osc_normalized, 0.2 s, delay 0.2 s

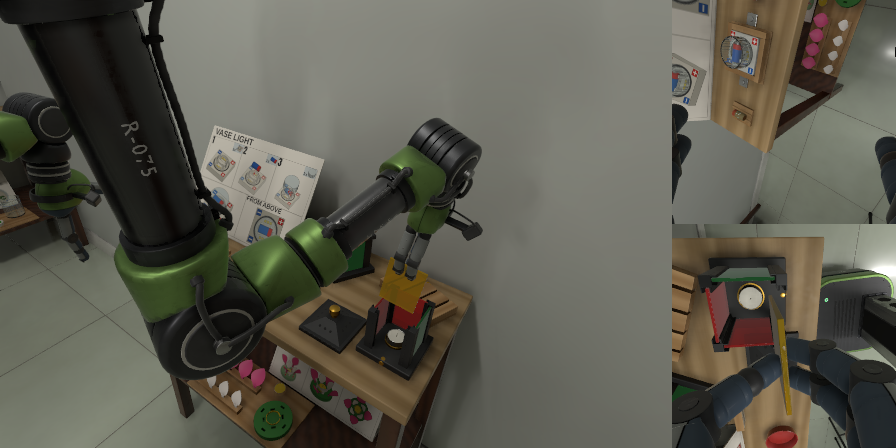R 461 -353 1055, -11 12 -99, -99 1 11, 0, tips 0 -9 144, 12 7 146, -12 7 146. L 291 233 1028, 50 3 -86, -86 -6 -50, 126, tips 0 75 145, 12 -74 147, -12 -74 147. Camera -63 -474 1457, 76 39 -52, 48 -87 6

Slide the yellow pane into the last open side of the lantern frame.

[-0.003, 0.002, -0.010, 0.000, 0.000, 0.000, 1.00, 0.000, 0.000, 0.000, 0.000, 0.000, 0.000, 0.000, 0.000, 0.000, 0.000, 0.000, 0.000, 0.000, 0.000, 0.000, -1.00, 0.000, 0.000, 0.000, 0.000, 0.000, 0.000, 0.000, 0.000, 0.000]
